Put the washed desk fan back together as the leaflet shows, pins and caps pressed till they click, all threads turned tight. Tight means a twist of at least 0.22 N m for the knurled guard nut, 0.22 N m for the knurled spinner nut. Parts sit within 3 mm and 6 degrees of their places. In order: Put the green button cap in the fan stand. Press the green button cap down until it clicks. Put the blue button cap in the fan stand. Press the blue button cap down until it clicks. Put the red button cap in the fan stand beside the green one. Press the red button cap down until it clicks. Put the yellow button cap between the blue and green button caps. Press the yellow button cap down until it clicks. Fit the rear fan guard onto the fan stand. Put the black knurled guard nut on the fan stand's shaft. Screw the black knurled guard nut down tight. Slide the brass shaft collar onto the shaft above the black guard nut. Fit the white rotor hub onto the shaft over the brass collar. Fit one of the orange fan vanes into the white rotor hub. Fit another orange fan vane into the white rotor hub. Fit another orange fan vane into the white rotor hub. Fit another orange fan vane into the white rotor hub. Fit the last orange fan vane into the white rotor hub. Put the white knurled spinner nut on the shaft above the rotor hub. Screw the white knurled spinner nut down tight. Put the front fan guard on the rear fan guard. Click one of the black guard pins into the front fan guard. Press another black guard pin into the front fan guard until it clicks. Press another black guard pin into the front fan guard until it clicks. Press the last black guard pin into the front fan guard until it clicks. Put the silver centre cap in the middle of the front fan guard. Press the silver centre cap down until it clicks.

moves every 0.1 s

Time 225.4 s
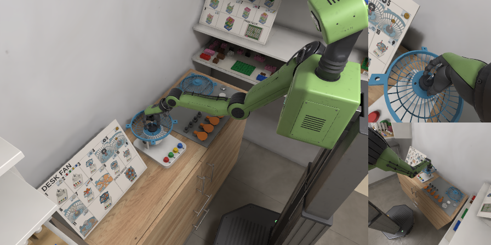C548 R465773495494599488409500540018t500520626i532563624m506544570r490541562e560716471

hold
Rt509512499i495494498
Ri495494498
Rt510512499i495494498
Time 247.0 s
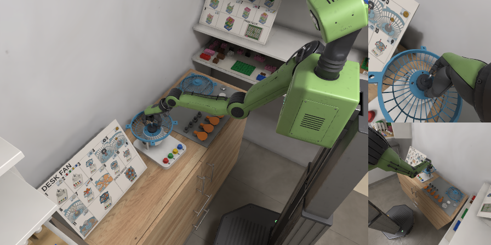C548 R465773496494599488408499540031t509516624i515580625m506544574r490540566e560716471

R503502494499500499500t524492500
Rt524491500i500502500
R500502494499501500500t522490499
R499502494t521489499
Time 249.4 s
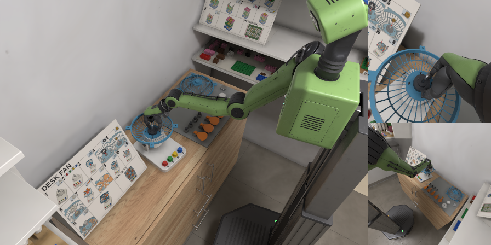C548 R465773495494599487408500540027t515511624i515561626m506544574r490540566e560716471

Rt500509500i501494498m500500499r500500499
Rt500514499i501490496m500500497r500500497
Rt501516499i502487496
Rm500500497r500500497
Rm500500497r500500497
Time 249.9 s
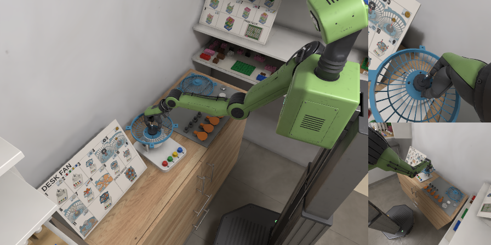C548 R465774495494599487408500540025t515512624i516560626m507544571r490540563e560716471

Rm500500497
Rm500500497r500500497
hold
Rm500500497r500501497
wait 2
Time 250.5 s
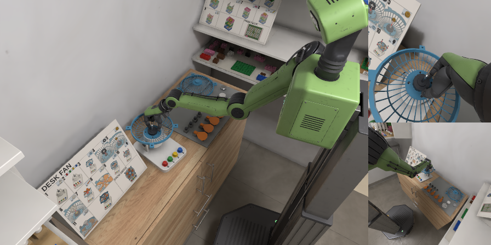C548 R465774495494599487408500540025t515512624i516560626m507544566r490541558e560716471

Rm500500497r500501498
hold
hold
Rt503515499m500501499r500502499
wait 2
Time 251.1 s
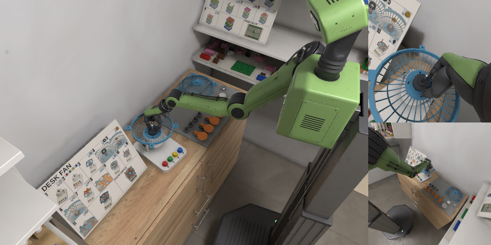C548 R465774495494599487408500540025t515513625i516560626m507545563r490544555e560716471

Rt500507500i501493498m500499501r500499501
Rt500496500i500504500m500499503r500498502
Rt498495500i501505500r500498503
Rt493497500i506503500m500500503r500499503
Rt488499500i512499500m500500502
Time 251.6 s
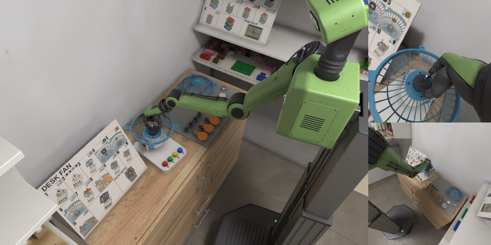C548 R465774494494599487408500540028t513511625i520564626m507544566r490541559e560716471

Rt485502500i514495500m500500502r500500502
Rt487504500i509494500m500500502
Rt497508500i501490498
Rt504514499i493485496r500500501
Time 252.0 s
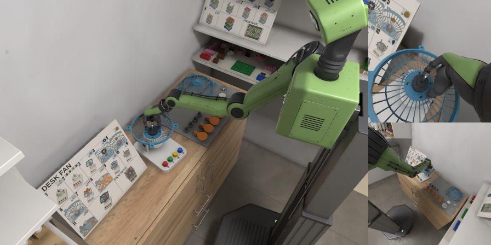C548 R465774495494599487409500540022t501515625i533561626m507544568r490541560e560716471

Rt508516499i490481494m500500501
Rt510510500i490482495
Rr500500501
Rt509506499i491485494
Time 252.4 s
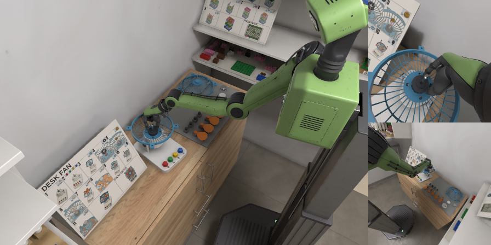C548 R464774495494599487409499540015t504521625i530558627m507544569r490541561e560716471

Rt510506499
Rt511506499i492485493
Rt512507499i493486494m500500501
Rt511507499i494489495
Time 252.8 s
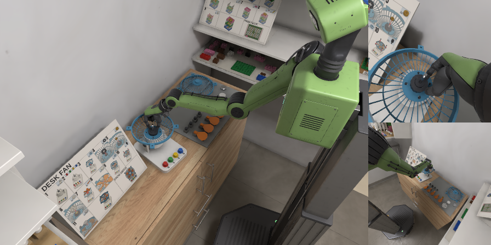C548 R465774496494599488408500540013t508521624i523555625m507544569r490541562e560716471

hold
Rt510506499i498491497
Rt505490500i497506501
R499499496t505487501i498510502
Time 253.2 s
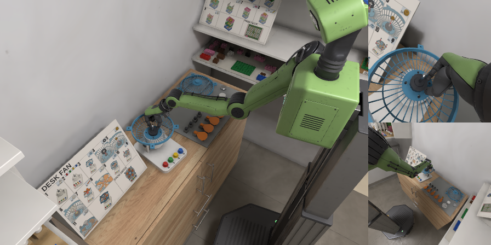C548 R465774496494599488408500540012t510521624i517553624m507544570r490541562e560716471

Rt504487501i499511502
R499499498t500493501i504506501
Rt493500500i510501500
R500500501t488503500i513497500
